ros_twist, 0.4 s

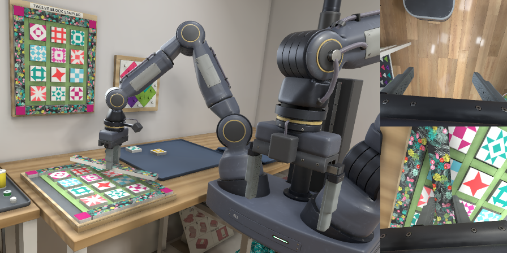R 320 -497 77, -1 -3 -100, 88 48 -2, 31. L 415 163 229, 0 0 -100, 0 100 0, 110. Base. Camera 829 351 421, -70 -69 -19, -71 70 9

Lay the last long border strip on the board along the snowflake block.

right_twist: {linear: {x: 0.246, y: 0.014, z: -0.011}, angular: {x: 0.00, y: -0.02, z: -0.58}}
right_gripper: {position: 0.025}
left_twist: {linear: {x: 0.000, y: 0.000, z: 0.000}, angular: {x: 0.00, y: 0.00, z: 0.00}}
left_gripper: {position: 0.110}
cmd_vel: {linear: {x: 0.000, y: 0.000}, angular: {z: 0.000}}
